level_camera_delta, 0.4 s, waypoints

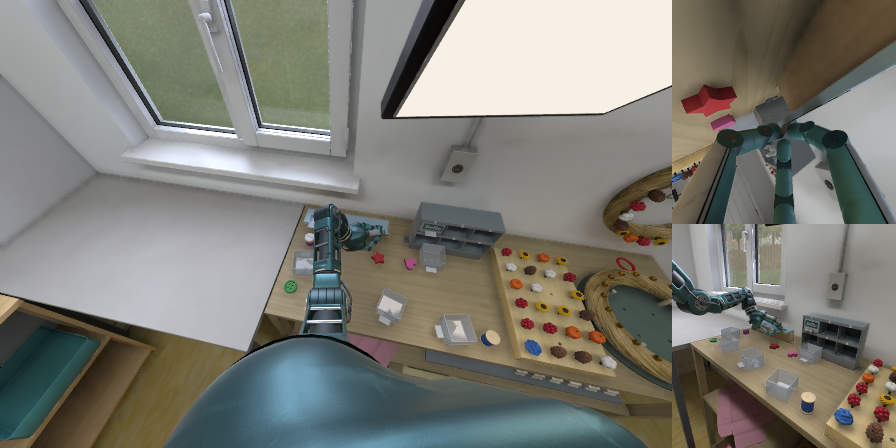R 151 680 493, 80 44 40, 12 -79 60, 11, tips 0 -14 152, 12 7 152, -12 7 152. Base. Camera 765, 0 78 62, 100 0 0

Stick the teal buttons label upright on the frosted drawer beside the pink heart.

R500500498500500500489t500507500i493496500m506496500 B500500500
